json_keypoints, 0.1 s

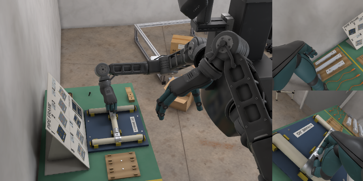R 429 -383 803, 0 -2 -100, -22 97 -2, 9, tips 17 30 106, 18 64 108, 7 43 74, -10 40 66. L 293 245 1296, 0 0 -100, -100 0 0, 96, tips 15 12 123, 21 -106 124, 4 -106 125, -13 -107 122. Base. Camera 544 908 1848, -15 -80 -58, -99 17 2
{"right": {"points": [428.7, -380.8, 923.4, 432.1, -397.1, 803.7, 425.7, -369.2, 803.2], "thumb": [17.4, 29.9, 106.2], "index": [17.7, 64.0, 107.9], "middle": [6.6, 43.2, 74.1], "ring": [-9.9, 40.5, 65.8]}, "left": {"points": [292.3, 245.8, 1416.3, 234.7, 245.5, 1296.1, 350.7, 245.4, 1296.5], "thumb": [15.1, 12.0, 123.1], "index": [21.1, -105.7, 124.2], "middle": [4.0, -106.3, 125.3], "ring": [-12.5, -106.8, 121.6]}, "base": [0.0, 0.0, 0.000]}

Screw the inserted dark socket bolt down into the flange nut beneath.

{"right": {"points": [428.3, -380.6, 920.1, 430.8, -393.4, 800.4, 426.1, -372.6, 800.0], "thumb": [17.4, 34.8, 106.2], "index": [17.7, 59.1, 107.9], "middle": [6.6, 43.3, 74.3], "ring": [-9.9, 40.5, 65.9]}, "left": {"points": [292.3, 246.2, 1416.5, 234.6, 245.9, 1296.3, 350.6, 245.7, 1296.6]}, "base": [0.1, 0.0, 0.000]}
